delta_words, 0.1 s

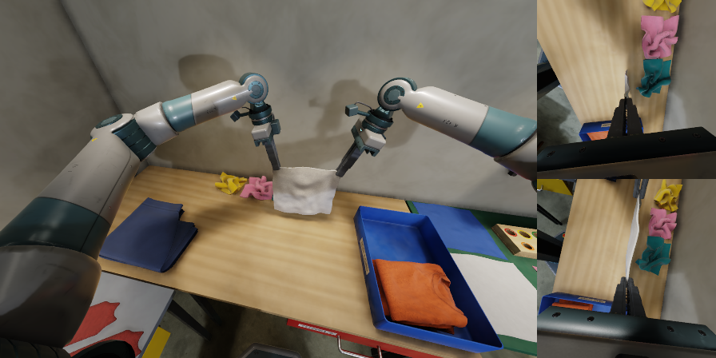R 242 377 474, -27 96 5, 17 0 99, 3. L 27 377 510, 27 96 -5, 17 0 99, 4. Base. Camera 678, 0 65 76, 100 0 0

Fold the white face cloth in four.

R right 0 open 2 L right 0 open 2 B500500500
